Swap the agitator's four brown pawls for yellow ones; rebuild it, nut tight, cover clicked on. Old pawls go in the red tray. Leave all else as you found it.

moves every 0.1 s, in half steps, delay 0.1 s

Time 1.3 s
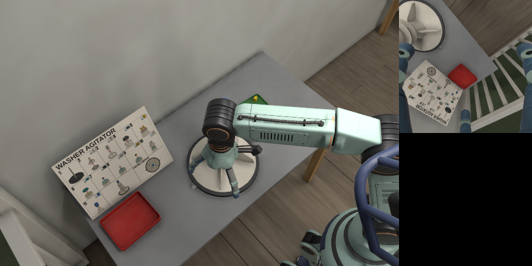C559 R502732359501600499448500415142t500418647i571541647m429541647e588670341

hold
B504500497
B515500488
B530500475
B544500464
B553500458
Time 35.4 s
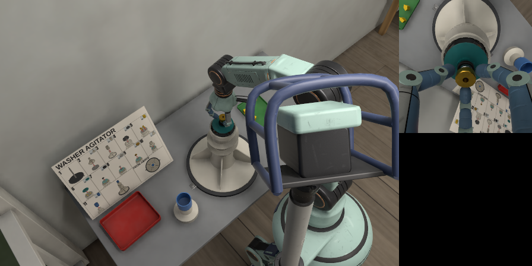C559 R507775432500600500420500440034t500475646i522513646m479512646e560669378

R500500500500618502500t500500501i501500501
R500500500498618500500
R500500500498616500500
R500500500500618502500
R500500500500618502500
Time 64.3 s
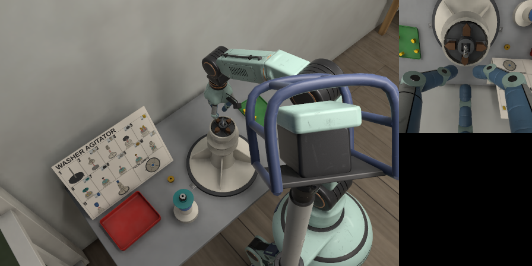C559 R502771437500600500402500478025t500479646i517510646m482510647e558670380

hold
R500504500
R499518504500506500500
R496530507500510500500
R496536507500508500500
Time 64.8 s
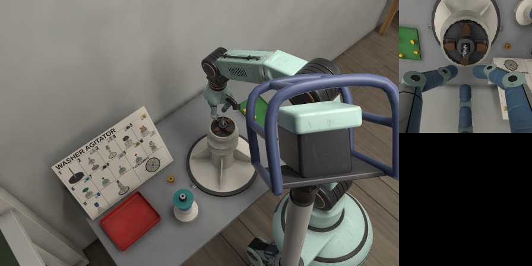C559 R502776438500600500402500482025t500479646i518510646m482510647e556671382

R497538503
R500538502
R500536500
R500536500
R500532500m501500500
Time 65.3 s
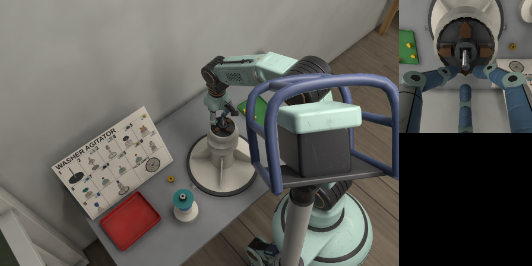C559 R502785438500600500401500483026t500479646i518510646m482510647e552673386

R500520500t500504499i496497498m505497498
R500508500t500504500i497498500m504498500
R500502500t500504500i497498500m504498500
Rt500503501i498499501m502498501
Rt500501500i499500500m501500500
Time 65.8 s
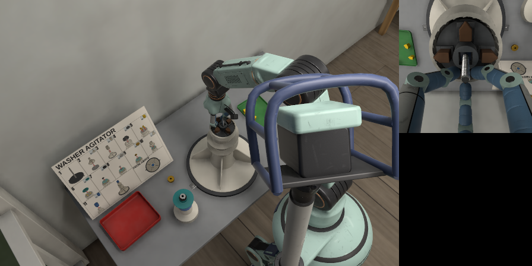C559 R502788438500600500401500483017t500484647i514508646m486508647e551674387

Rt500504498i495497497m505497497
Rt500507496i491495495m509495495
hold
hold
R500476500i492495496
R500450498m508495496
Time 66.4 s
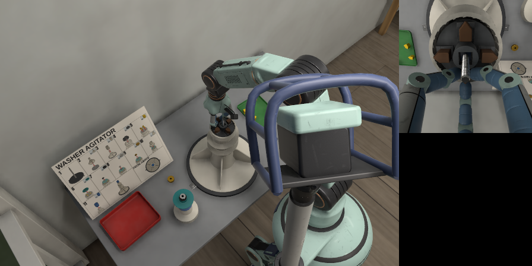C559 R502787438500600500401500483013t500485645i513508645m488507645e552673386

R495424493t500506497
R483418484t500507497
R457462462i491494496m509495496
R433520440t500508496i490493494m510494494
R421556432t500509496i489493494m511494494
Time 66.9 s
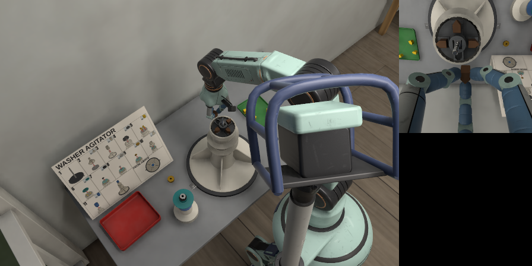C559 R495773432500600501401500483013t500485645i513507645m488507645e553671381

R423568432
R425574430
R427574433
R425574432
R425574432497500503500
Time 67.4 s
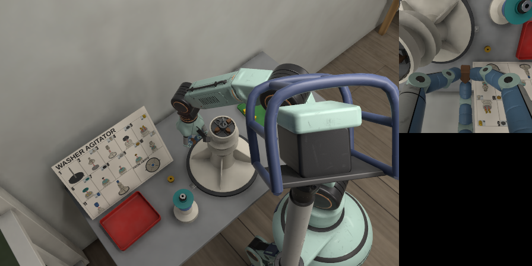C559 R474792413501600501401501483012t500485645i512507645m488507645e536679383

R425574432
R427572433
R427572433
R425574432
R425574432
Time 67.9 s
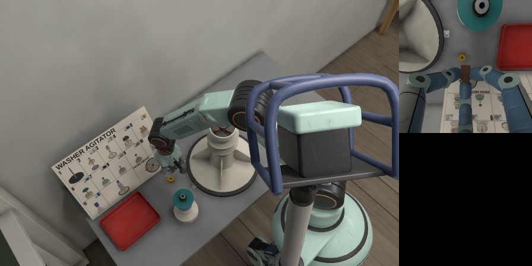C559 R454812395501600500401501483012t500485645i512507645m488507645e516693379

R425574432
R425574432
R426574435
R431570440
R442566448
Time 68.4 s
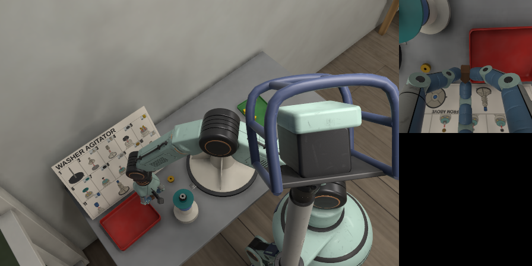C559 R433832377501600500401501483012t500485645i512507645m488507645e498714371

R464556468
R485548484
R495528495
R498510500i490492494m510494495
hold
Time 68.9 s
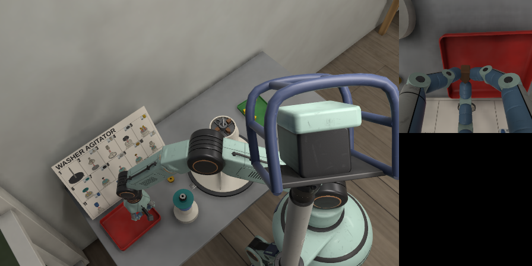C559 R427844370500600500401500483012t500485645i512507645m488507645e493724368

hold
R502522500
R506544501
R506552501
R506548501
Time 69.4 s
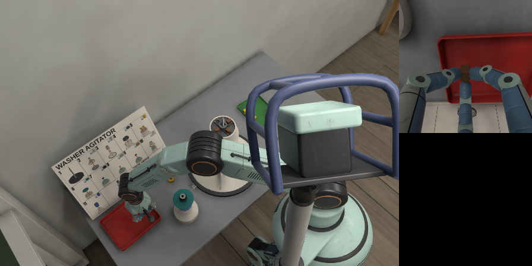C559 R428851370500600500401500483012t500485646i513507645m489507645e491729369

R504540501
R500530500
R500526500
R500522500t500507497i492494496m507495496
R500516500t500502499i497498499m502498499
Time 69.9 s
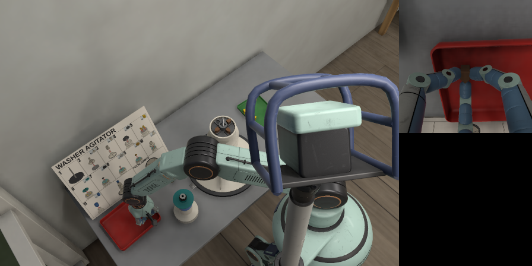C559 R428860371500600500401500483012t500485646i513507645m489507645e490735369

R500508500t500499500i501501500m499501500
Rt500497500i503502500m497502500
Rt500497500
hold
Rm497502500
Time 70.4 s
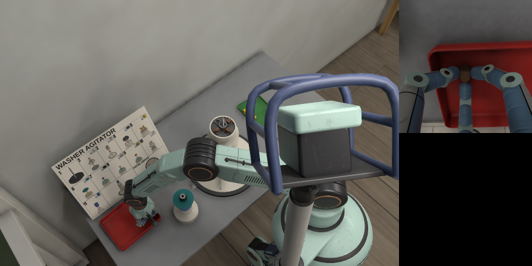C559 R428861371500600500401500483020t500481646i516509646m486508646e489736369

R500496500t500499500i502501500
R500476500t500498501i502501501m497502501
R504452501i502501501
R516426510500498500500i501501501
R530408523500494500500
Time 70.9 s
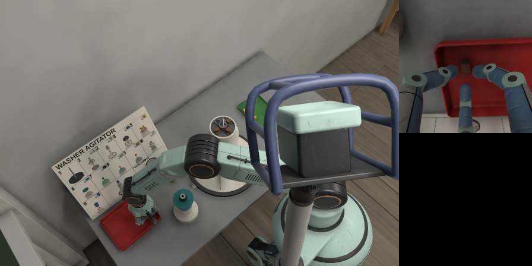C559 R429851371499600500402499483025t500479647i518510646m483510646e492726369

R549404539500490498500
R563406551500488498500
R570408556500488498500
R570410554500488498500
R572408555500486498500
